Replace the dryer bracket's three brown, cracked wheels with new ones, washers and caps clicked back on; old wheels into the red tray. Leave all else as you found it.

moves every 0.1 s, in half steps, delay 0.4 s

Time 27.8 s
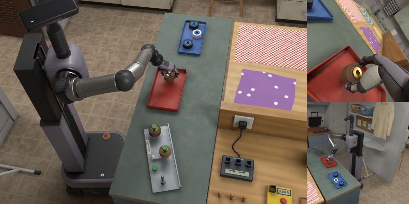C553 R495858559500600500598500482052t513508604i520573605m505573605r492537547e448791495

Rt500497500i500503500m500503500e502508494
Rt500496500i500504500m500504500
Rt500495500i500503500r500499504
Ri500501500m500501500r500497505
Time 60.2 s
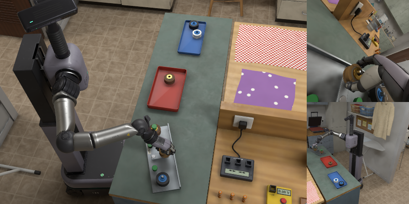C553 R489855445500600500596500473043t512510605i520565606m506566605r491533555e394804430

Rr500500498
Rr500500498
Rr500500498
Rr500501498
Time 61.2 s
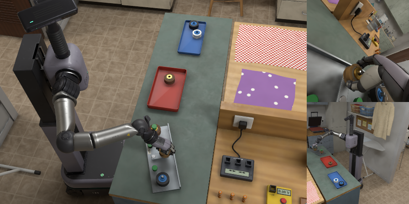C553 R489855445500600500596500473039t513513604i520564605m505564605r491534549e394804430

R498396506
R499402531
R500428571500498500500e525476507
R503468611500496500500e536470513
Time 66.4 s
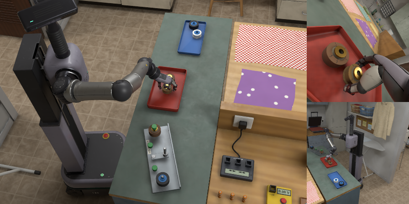C553 R492864543504600495598496482059t512504604i520575605m506575606r491534553e446791482

R508438500500486500500
R515442498500474500500t500499500i500502500m500501500
R524460495499462502500e485492460
R529476494501456502500t500499500
R531490493501454502500
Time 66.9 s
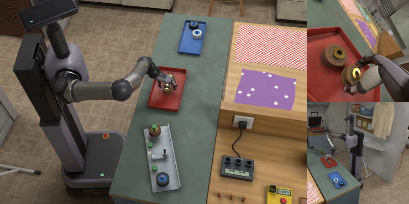C553 R492863543504600495598496482059t512503604i520575605m505575606r491534555e446789482

R533494493501452502500
R531496494501452502500
R531496494501452502500
R531496494501452502500
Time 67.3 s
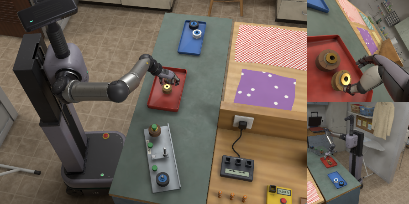C553 R496854542503600496600497500061t512503604i520577605m505576606r491534555e443787477

R531496493501452502500
R531496493501452502500
R533496493502452501500e503532488
R533496495502452501500
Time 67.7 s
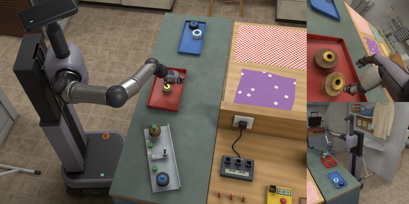C553 R501854541502600498596498527061t512503604i520577605m505576606r491534555e442788472

R533496495502452501500
R531496494499454502500
R528496496499456502500
R521496498500464500500
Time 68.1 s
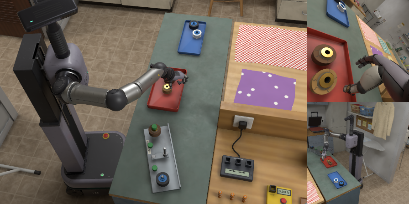C553 R506853540501600499585500552061t512503604i520577605m505576606r491534555e442791470

R515498498502474501500
R507498498502484501500
hold
R499498502
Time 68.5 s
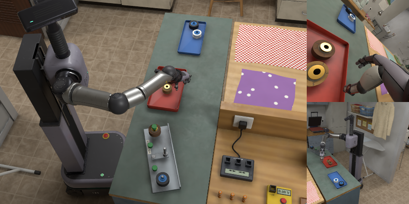C553 R512853538500600500569500572061t512503604i520577605m505576606r491534555e443797470

hold
hold
hold
B500502500
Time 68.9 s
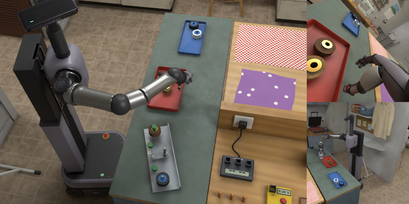C553 R514853538499600501560500580061t512503604i520577605m505576606r491534555e444800471

B502508500
B504518500
B506529501
R500500508498500499500 B508538501
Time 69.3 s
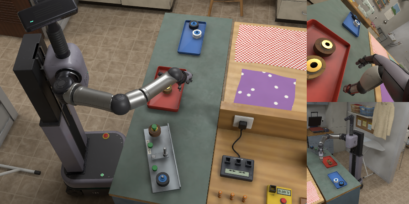C553 R514853538499600501560500580061t512503604i520577605m505576606r491534555e445800472

B510546501
B512553501
B513559501
B514564501
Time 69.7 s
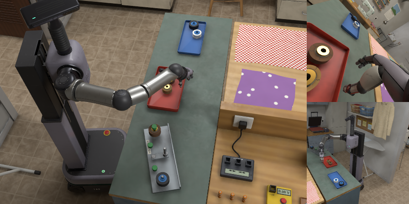C553 R516853546499600501560500580061t512503604i520577605m505576606r491534555e446800479

B514568501
B515571501
B515571501
B515570501
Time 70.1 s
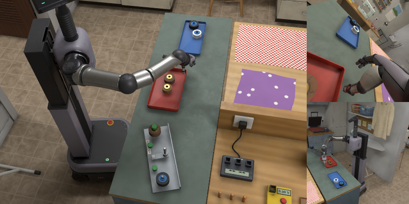C553 R520852566500600500559500580061t512503604i520577605m505576606r491534555e451800500

B515568501
B514565501
B513560501
B511554501
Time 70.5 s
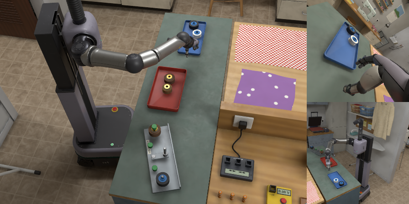C553 R525852596500600500559500581061t512503604i520577605m505576606r491534555e457800529

B510547501
B508538501
B507529501
B504520500
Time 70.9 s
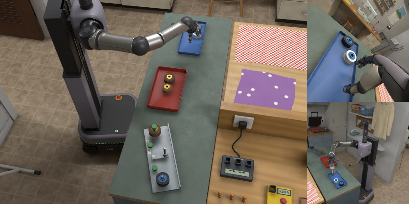C553 R532853626500600500559500581061t512503604i520577605m505576606r491534555e462800556

B502510500
hold
hold
hold
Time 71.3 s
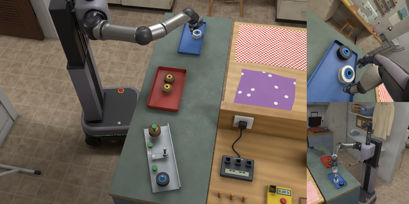C553 R534853642500600500559500581061t512503604i520577605m505576606r491534555e466800573

hold
hold
hold
hold
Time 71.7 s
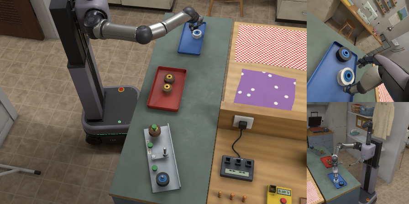C553 R535852642500600500559500581061t512503604i520577605m505576606r491534555e466800575

R503514503
R507530504
R509546505
R507552504
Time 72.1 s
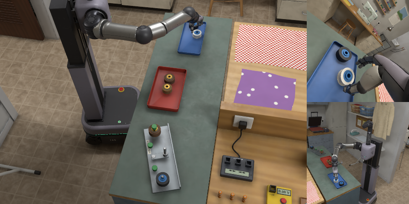C553 R535853643500600500559500581061t512503604i520577605m505576606r491534555e466800575

R503544503
R499532502
R498516501
hold
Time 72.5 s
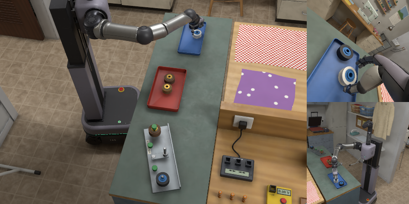C553 R536858643500600500559500581061t512503604i520577605m505576606r491534555e467802577

hold
Rt500505500i500495500m500496500
Rt500506500m500495500
Ri500495500m500495500
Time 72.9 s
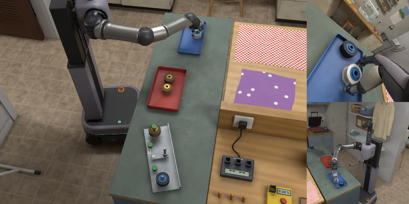C553 R536863643500600500559500581061t512503604i520577605m505576606r491534555e467805578

Rt500505500i500495500m500495500
Rt500505500i500495500m500495500
Rt500505500i500495500m500495500
Rt500499500i501500500m500495500
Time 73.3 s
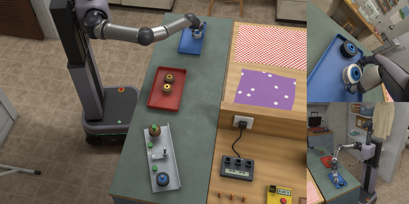C553 R536863643500600500559500581055t512506604i520573605m505573606r491534555e467805578

Rt501505500i500498500m500498499
Rt501511499i499496500m500497499r500500498
Rt501517498i499493499m500495498
Rt501514498r500500497
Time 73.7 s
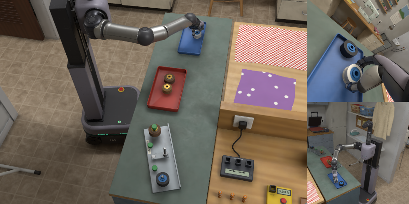C553 R536863643500600500559500581045t512510604i520568605m505567606r491534555e467805578

Rt500514498i500491499m500492498
Rm500491498r500500498
Rt500513498m500491499r500500498
Rm500492499r500500498
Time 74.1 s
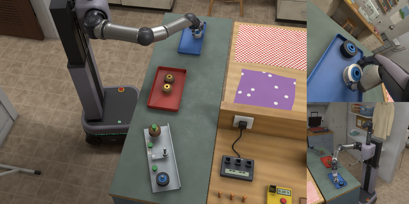C553 R536863643500600500559500581041t513513604i520567605m505567605r491534553e467805578

hold
Rr500501498
R499488502
R499472502
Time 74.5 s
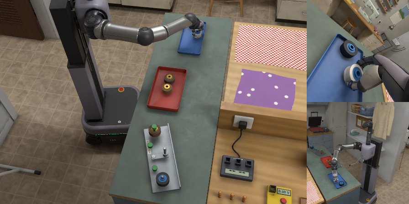C553 R536863643500600500559500581038t513514604i520565605m505565605r491534551e467805578

R497442497498502499500r500501498
R495412490499504498500e489460482
R488406471499512498500e479454465
R481422444501522498500
R476450420501530498500
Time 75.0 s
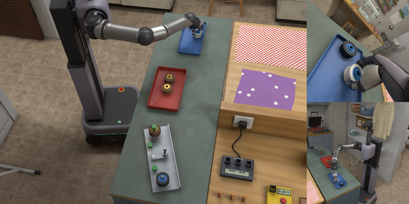C553 R536862643500600500559500581038t513514604i520565605m505565605r491535549e467804578

R473472407499534498500
R470482402499536498500
R470486404499536498500e446484430
R470488404499536498500e441492431
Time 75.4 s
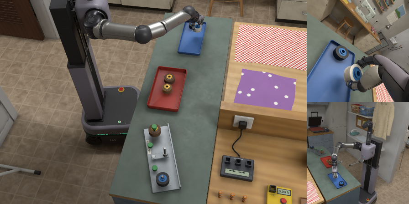C553 R535848639501600500563500578038t513514604i520565605m505565605r491536547e464798573

R470488404498536499500
R472488402498536499500
R472486402499536498500
R470488402499536498500
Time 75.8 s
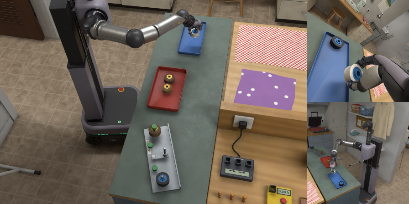C553 R531845623502600499577499563038t513514604i520565605m505565605r491536547e456792560

R470488402499538498500
R472488404499538498500
R472488402499538498500e441520460
R472488404499536498500
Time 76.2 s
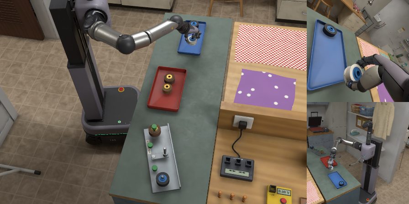C553 R527843606503600498589498546038t513514604i520565605m505565605r491536547e446792550

R472488402499536498500
R472488402496536499500
R472488402496536499500
R472488402497536497500
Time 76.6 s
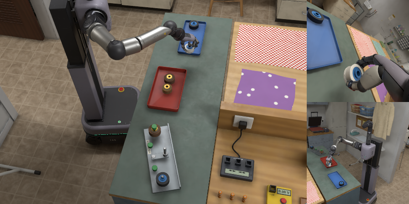C553 R522841590504600497596497526038t513514604i520565605m505565605r491536547e436793543

R472488402499538498500
R472490404499538498500
R473488407499536498500
R476490418499530498500
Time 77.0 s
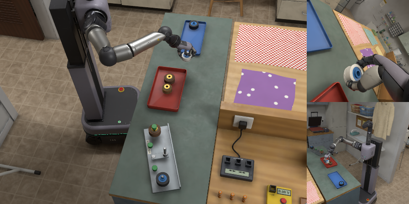C553 R518840575505600495600496509038t513514604i520565605m505565605r491536547e426797538

R481490436498524499500
R487494459498516499500
hold
hold
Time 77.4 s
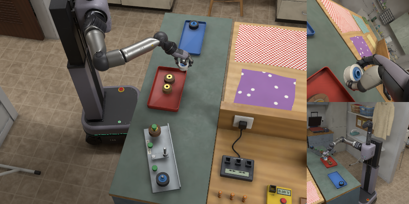C553 R513838557505600494599494485038t513514604i520565605m505565605r491536547e418801534

hold
hold
hold
hold
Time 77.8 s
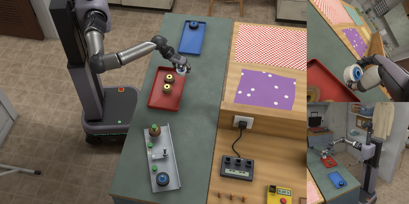C553 R511837548505600492596493474038t513514604i520565605m505565605r491536547e415803533

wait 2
B500498500
B498491500
B496482500
R499500498 B493471499
B491462499
B489453499
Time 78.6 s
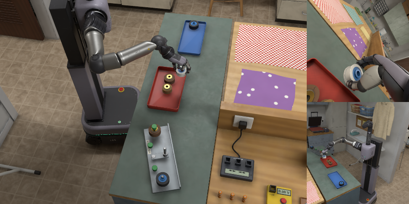C553 R511837548505600492596493474038t513514604i520565605m505565605r491536547e415803533

B487446498
B486440498
B485436498
B484432498
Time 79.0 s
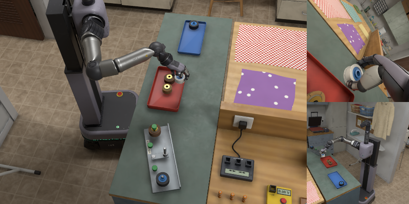C553 R508837535505600492596493474038t513514604i520565605m505565605r491536547e412803522

B484430498
B484430498
B484431498
B484433499
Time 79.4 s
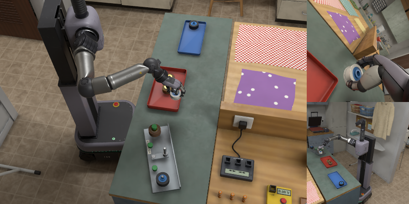C553 R502837509505600492596493473038t513514604i520565605m505565605r491536547e407803498

B485437499
B487442498
B488449498
B490457499
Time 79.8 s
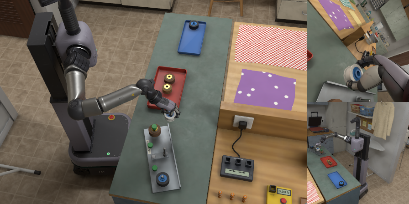C553 R496837482505600492596493473038t513514604i520565605m505565605r491536547e399803469

B492466499
B495475499
B497485500
hold
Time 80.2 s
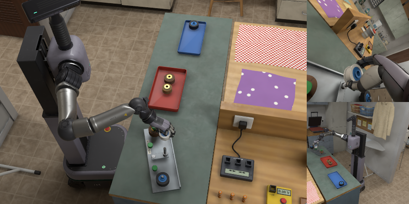C553 R490837457505600492596493472038t513514604i520565605m505565605r491536547e394803445

hold
hold
hold
hold
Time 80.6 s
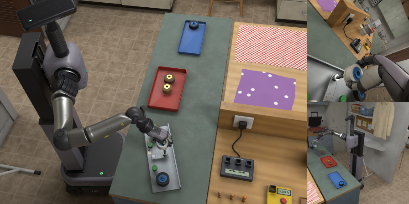C553 R487837446505600492596493472038t513514604i520565605m505565605r491536547e391803433

hold
hold
hold
R508506502
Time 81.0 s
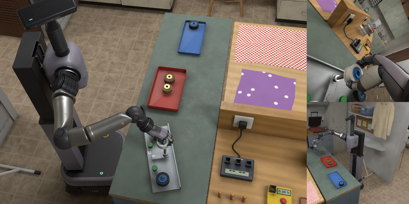C553 R487837446505600492596493472038t513514604i520565605m505565605r491536547e391803433

R516514501500498500500
R520518502
R520516502500496500500
hold
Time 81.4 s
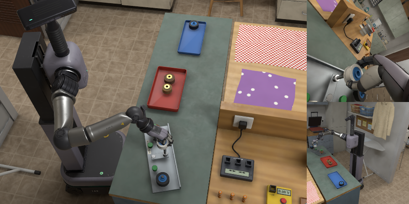C553 R487837446505600492596493472038t513514604i520565605m505565605r491536547e391803433

R506504502
hold
hold
R491508502
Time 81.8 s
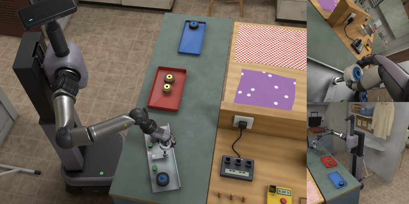C553 R490840446505600492596493473038t513514604i520565605m505565605r491536547e393802434

R485516502
R485524500
R491524502
R496530501
R499536502
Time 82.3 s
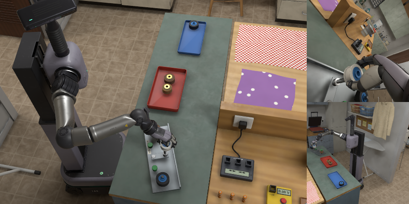C553 R491840446505600492596493474038t513514604i520565605m505565605r491536547e394802434

R499544502
R499548502
R499542502
R499532504
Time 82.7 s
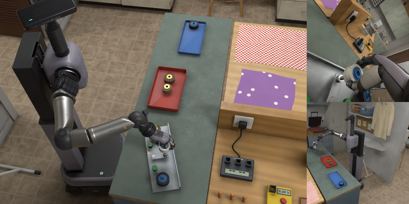C553 R489845446505600492596493474038t513514604i520565605m505565605r491536547e392804433

R499518502
hold
hold
hold
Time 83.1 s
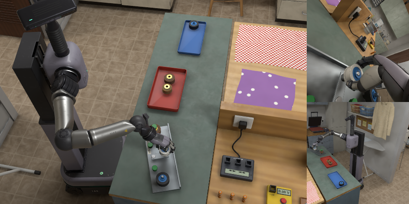C553 R489852446505600492596493474038t513514604i520565605m505565605r491536547e392805433

Rt500510498i499495499m500495499
Rt500503500i500498500m500498500
Rt500499500i500501500m500501500
Rt500498500i500502500m500502500
Rt500497500i500503500m500503500
Rt500496500i500504500m500504500
Rt500492500i500508500m500508500r500499504
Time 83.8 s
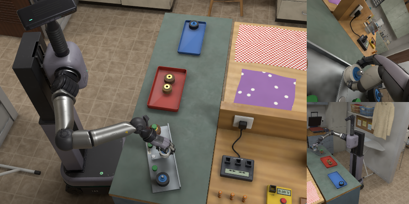C553 R489855446505600492596493474040t512513604i520565605m505566605r491536547e392805433

hold
Rm500504500r500499505
Rr500499505
hold
hold
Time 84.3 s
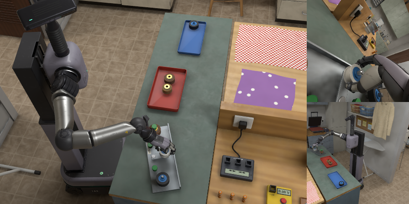C553 R489855446505600492596493474050t512508604i520571605m505571605r491535548e392805433

R499476504r500500501
R499450504
R499412502
R498390508
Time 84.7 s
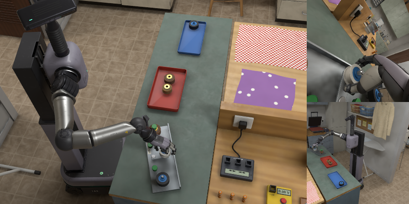C553 R489855446505600492596493474059t512504604i520575605m505575605r491534554e392805433

R487394530502500501500
R477418558503500503500t500505500i499494500m500496500
R464464587507500506500t500513500i499488500m500488500
R457504604508500507500t500502500i500498500m500497500
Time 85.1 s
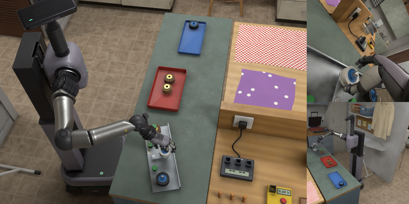C553 R489849446505600492596493474059t512504604i520575605m505575605r491534555e392805433

R453530609508500507500t501506500i500497500m500498499
R454538605508500507500t500502500i500497500m500496500
R462532587t500504500m500495500
R473524565505500504500t500504500i500496500m500495500
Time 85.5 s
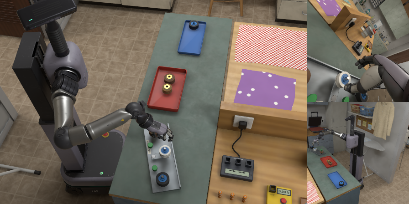C553 R486834453504600494596494474049t512508604i520569605m505571606r491534555e392802434

R485514537t500504500m500499500
Rt501509499i500496500m500496499r500500498
Rt500501500i500499500m500499500r500500501
hold
